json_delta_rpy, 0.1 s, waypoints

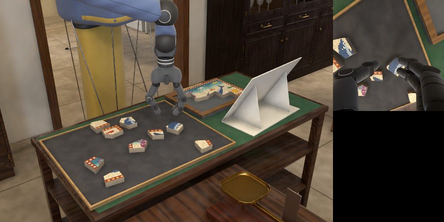R 715 -534 84, -1 1 -100, 79 62 0, 45, tips 0 -35 177, 15 33 178, -15 33 178. Camera 1422 -1536 710, -51 73 -46, 82 57 -2

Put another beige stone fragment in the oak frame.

{"arm": {"position": {"x": -2.0, "y": -35.1, "z": 0.0}, "rotation": {"roll": -0.5, "pitch": -0.2, "yaw": 1.6}, "thumb": {"thumb_x": 0.0, "thumb_y": 0.1, "thumb_z": 0.4}, "index": {"index_x": 0.0, "index_y": -0.2, "index_z": 0.6}, "middle": {"middle_x": 0.0, "middle_y": 0.7, "middle_z": 0.5}}}
